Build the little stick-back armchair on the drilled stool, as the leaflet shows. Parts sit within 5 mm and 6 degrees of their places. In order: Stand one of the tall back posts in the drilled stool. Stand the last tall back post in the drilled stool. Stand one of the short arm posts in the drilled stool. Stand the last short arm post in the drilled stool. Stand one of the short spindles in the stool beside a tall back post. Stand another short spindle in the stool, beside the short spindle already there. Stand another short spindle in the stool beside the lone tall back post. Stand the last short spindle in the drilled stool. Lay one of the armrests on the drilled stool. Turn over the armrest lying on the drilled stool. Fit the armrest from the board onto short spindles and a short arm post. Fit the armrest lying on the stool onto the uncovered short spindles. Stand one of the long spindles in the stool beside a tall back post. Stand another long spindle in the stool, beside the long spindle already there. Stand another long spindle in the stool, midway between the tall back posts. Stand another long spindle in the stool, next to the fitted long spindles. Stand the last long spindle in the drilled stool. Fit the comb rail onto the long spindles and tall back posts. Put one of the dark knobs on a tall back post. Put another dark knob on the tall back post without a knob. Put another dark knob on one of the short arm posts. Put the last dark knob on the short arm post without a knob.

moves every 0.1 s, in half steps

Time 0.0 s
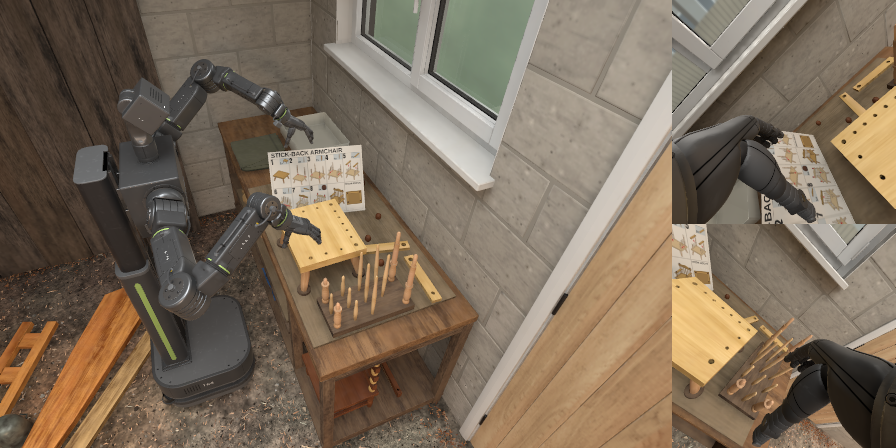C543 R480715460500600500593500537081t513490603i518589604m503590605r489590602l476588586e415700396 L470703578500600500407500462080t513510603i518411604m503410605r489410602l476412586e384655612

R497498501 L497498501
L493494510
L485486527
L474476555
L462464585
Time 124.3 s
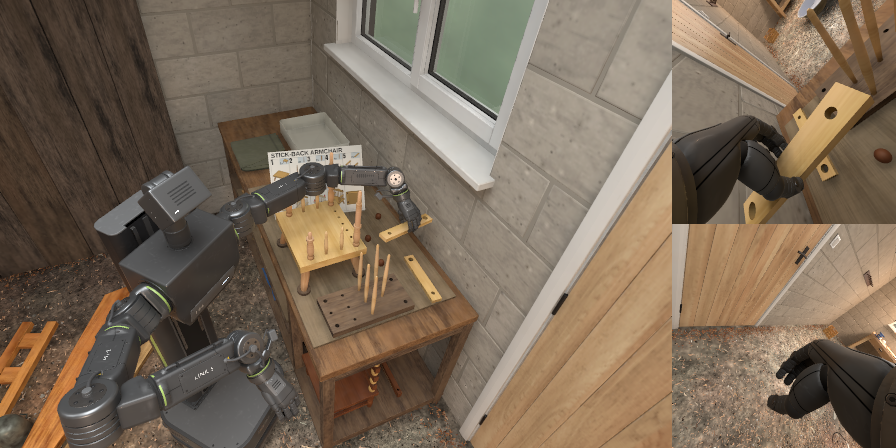C543 R478745353500600500581500441022t512522605i518556605m503557605r489557602l477559592e400685320 L573759527511598517447491584035t513486604i517438605m503438605r489442602l477442592e484712536

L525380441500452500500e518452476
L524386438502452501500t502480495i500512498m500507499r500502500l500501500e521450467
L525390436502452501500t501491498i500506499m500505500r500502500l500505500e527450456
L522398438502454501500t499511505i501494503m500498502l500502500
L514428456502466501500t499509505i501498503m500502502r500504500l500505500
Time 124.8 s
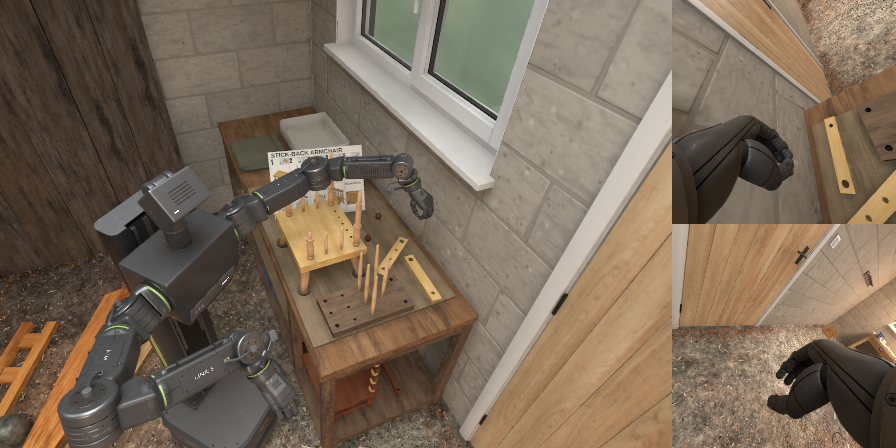C543 R478745353500600500581500441022t512522605i518556605m503557605r489557602l477559592e400685320 L579733513503598521419490558003t514465601i517451603m503446604r489445602l476445592e489702529

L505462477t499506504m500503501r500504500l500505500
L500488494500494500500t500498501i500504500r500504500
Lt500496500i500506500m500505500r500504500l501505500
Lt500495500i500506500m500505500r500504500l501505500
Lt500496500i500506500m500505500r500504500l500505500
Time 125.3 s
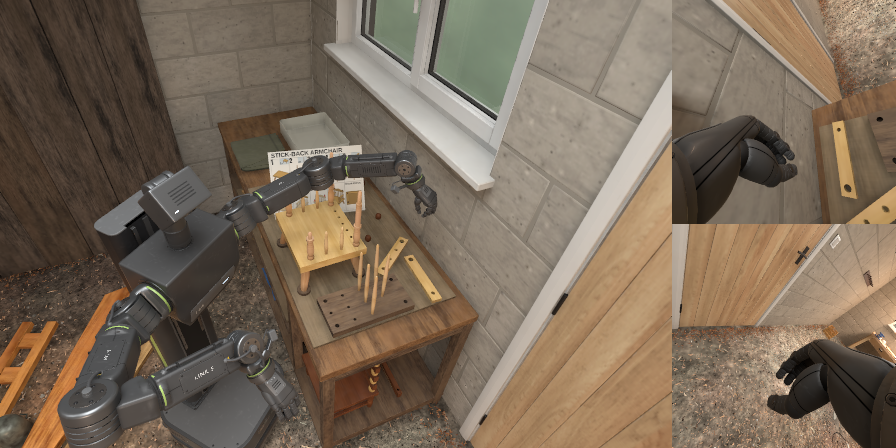C543 R478745353500600500581500441022t512522605i518556605m503557605r489557602l477559592e400685320 L580728511501598521415490552003t513468604i518453606m503451605r489451602l477452592e490700527

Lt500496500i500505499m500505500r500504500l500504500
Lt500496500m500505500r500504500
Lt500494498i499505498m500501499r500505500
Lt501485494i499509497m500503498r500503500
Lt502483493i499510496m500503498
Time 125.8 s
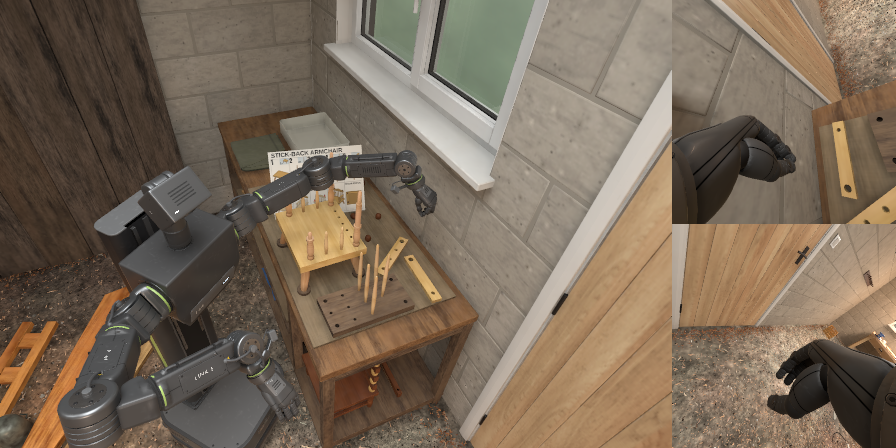C543 R478745353500600500581500441022t512522605i518556605m503557605r489557602l477559592e400685320 L580728510501598521415490552000t512463604i518457606m503456604r489457602l477456592e490700527

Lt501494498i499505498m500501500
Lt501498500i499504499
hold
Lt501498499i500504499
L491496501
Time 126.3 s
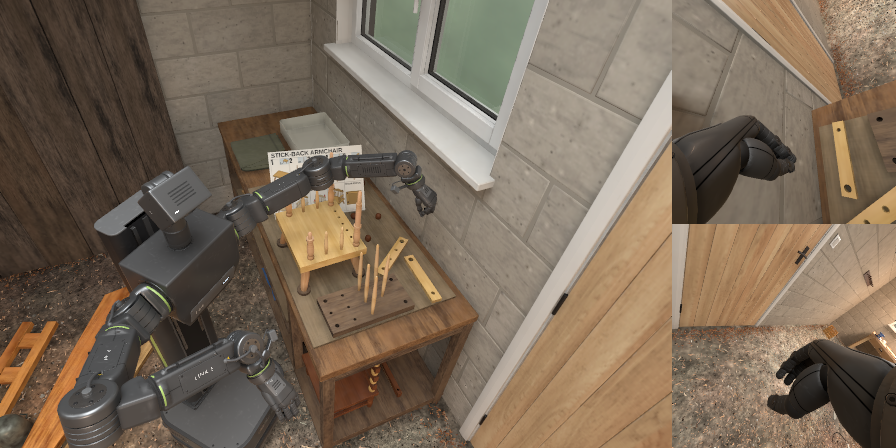C543 R478745353500600500581500441022t512522605i518556605m503557605r489557602l477559592e400685320 L580728510501598521415490552000t512464604i518457606m503457605r489458602l477456592e490700527

L481496507i500503499
L464496516t501496499i499503499
L441496525
L431498532
L436498530
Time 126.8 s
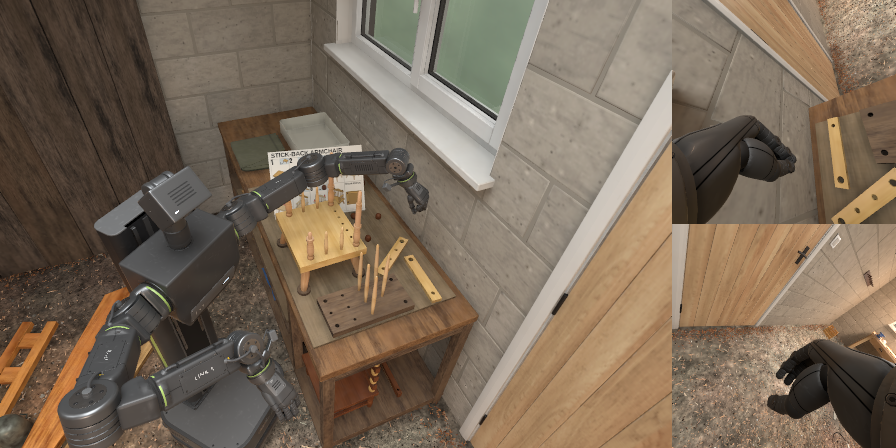C543 R478745353500600500581500441022t512522605i518556605m503557605r489557602l477559592e400685320 L574728513501598521415490552000t512464604i518458606m503457605r489458602l477456592e484702535

L452500520
Li500502499
L487498502t501497498
L496498501
hold
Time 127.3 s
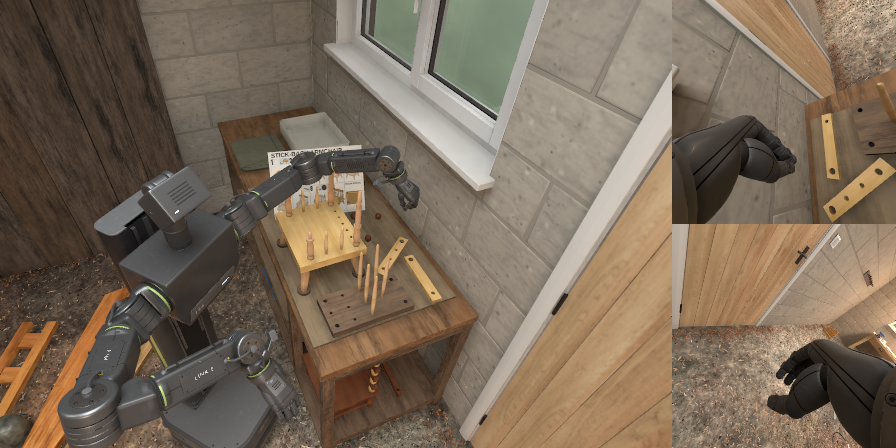C543 R478745353500600500581500441022t512522605i518556605m503557605r489557602l477559592e400685320 L567728517501598521415490552000t511465604i518459605m503457605r489458602l477456592e479705540

hold
hold
hold
R498496499 L496494499
R498484499e502486501 L496482499e501482498
R496468499e502470501 L496466499t501496499e501466498
